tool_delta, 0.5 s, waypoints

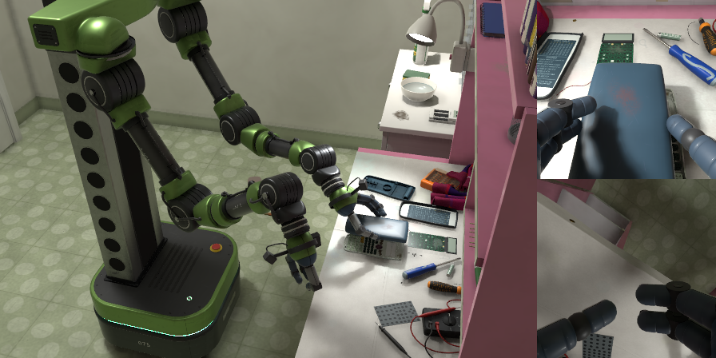R 62 966 917, 13 99 -4, -38 9 92, 15, tips 0 -16 130, 12 16 131, -12 15 130. L 263 1001 1168, 78 61 -15, -27 11 -96, 68, tips 0 44 145, 12 -34 146, -12 -46 146. Camera 1064, -2 59 81, 100 3 0

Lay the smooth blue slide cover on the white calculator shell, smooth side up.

R500500500500500500501t500500500i500501500m500500500 L485528508500500499485t500491499i500500500m500513499
